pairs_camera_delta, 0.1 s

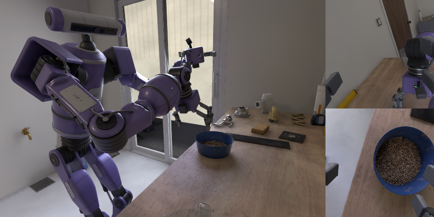R 143 77 812, 33 81 49, 86 -4 -51, 128. L 168 -231 821, 2 33 -94, -98 19 4, 128. Camera 424, -5 -96 -26

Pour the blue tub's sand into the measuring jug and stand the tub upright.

R: position x=+0 y=+7 z=+13 rotation rx=-2.9 ry=-2.2 rz=-0.8 | L: position x=+0 y=+0 z=+0
